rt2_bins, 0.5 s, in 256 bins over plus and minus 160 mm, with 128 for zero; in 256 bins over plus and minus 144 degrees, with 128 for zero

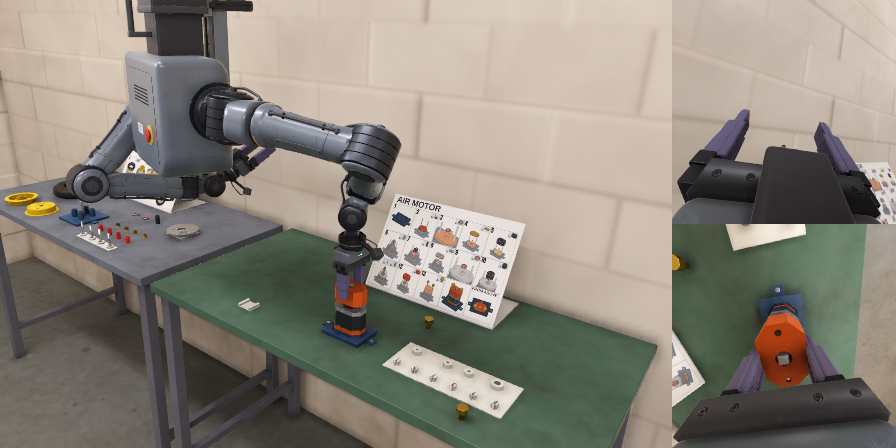R 314 -319 978, 0 0 -100, -94 -35 0, 55. L 328 233 1246, 86 0 51, 0 -100 0, 94. Base. Camera -401 -1396 1640, 49 80 -35, 85 -52 2

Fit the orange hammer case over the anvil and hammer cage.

0 128 128 118 128 128 128 133 128 128 128 128 128 128 0 128 128 128
